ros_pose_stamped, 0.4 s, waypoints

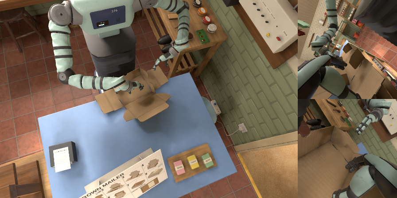R 428 38 917, 10 0 -99, -15 99 -2, 58, tips 12 4 104, 18 75 105, 3 75 105. L 333 245 943, 27 -24 -93, -7 96 -27, 81, tips 13 10 103, 17 -90 104, 3 -89 106. Base. Camera 869 -131 2031, -30 19 -93, 35 93 8
right_pose: {position: {x: 0.4279, y: 0.0381, z: 0.9172}, orientation: {x: -0.078, y: 0.996, z: -0.006, w: 0.051}}
right_gripper: {position: 0.0584}
right_thumb: {thumb_x: 0.0121, thumb_y: 0.0043, thumb_z: 0.1043}
right_index: {index_x: 0.0179, index_y: 0.0754, index_z: 0.1053}
right_middle: {middle_x: 0.0030, middle_y: 0.0752, middle_z: 0.1054}
left_pose: {position: {x: 0.3334, y: 0.2447, z: 0.9431}, orientation: {x: -0.054, y: 0.981, z: -0.131, w: 0.131}}
left_gripper: {position: 0.0806}
left_thumb: {thumb_x: 0.0125, thumb_y: 0.0102, thumb_z: 0.1033}
left_index: {index_x: 0.0175, index_y: -0.0896, index_z: 0.1039}
left_middle: {middle_x: 0.0034, middle_y: -0.0892, middle_z: 0.1056}
base: {forward: 0.0000, left: 0.0000, turn_left: 0.000}

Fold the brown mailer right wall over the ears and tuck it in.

right_pose: {position: {x: 0.4530, y: 0.0358, z: 0.8760}, orientation: {x: -0.053, y: 0.997, z: -0.005, w: 0.056}}
right_gripper: {position: 0.0806}
right_thumb: {thumb_x: 0.0131, thumb_y: -0.0107, thumb_z: 0.1033}
right_index: {index_x: 0.0179, index_y: 0.0889, index_z: 0.1045}
right_middle: {middle_x: 0.0030, middle_y: 0.0892, middle_z: 0.1054}
left_pose: {position: {x: 0.3336, y: 0.2441, z: 0.9425}, orientation: {x: -0.054, y: 0.981, z: -0.132, w: 0.130}}
left_thumb: {thumb_x: 0.0126, thumb_y: 0.0113, thumb_z: 0.1037}
left_index: {index_x: 0.0173, index_y: -0.0900, index_z: 0.1045}
left_middle: {middle_x: 0.0034, middle_y: -0.0897, middle_z: 0.1055}
base: {forward: 0.0000, left: 0.0001, turn_left: 0.000}
